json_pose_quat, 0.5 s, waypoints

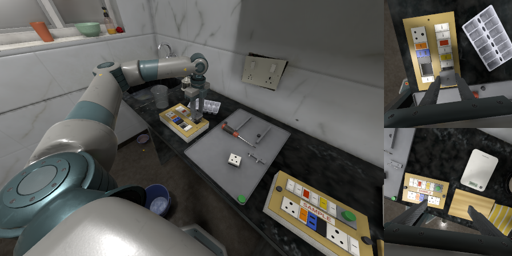R 440 -382 1090, 0 0 -100, 0 -100 0, 128. L 599 325 941, 0 -1 -100, 98 -21 0, 46. Base. Camera 123 45 1387, 59 39 -71, 55 -84 0
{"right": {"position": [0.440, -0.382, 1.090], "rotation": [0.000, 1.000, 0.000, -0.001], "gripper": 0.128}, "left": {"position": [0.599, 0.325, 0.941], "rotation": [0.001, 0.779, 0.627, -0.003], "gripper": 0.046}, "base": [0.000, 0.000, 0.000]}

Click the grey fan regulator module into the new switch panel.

{"left": {"position": [0.602, 0.327, 0.939], "rotation": [0.001, 0.780, 0.625, 0.000], "gripper": 0.036}}
